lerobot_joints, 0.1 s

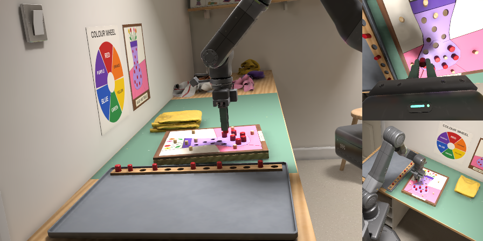R joints 28 44 92 0 44 -8, 449 -282 93, 0 1 -100, -36 -93 -1, 17. Torso joints 430. Base. Camera 733 960 420, -12 -97 -23, -98 14 -10
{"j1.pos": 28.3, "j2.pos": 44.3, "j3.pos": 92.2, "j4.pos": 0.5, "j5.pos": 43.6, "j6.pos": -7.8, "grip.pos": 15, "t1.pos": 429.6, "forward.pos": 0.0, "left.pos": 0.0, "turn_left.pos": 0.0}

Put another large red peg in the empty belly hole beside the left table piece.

{"j1.pos": 29.4, "j2.pos": 47.5, "j3.pos": 90.6, "j4.pos": 0.2, "j5.pos": 41.8, "j6.pos": -8.7, "grip.pos": 9, "t1.pos": 429.6, "forward.pos": 0.0, "left.pos": 0.0, "turn_left.pos": 0.0}
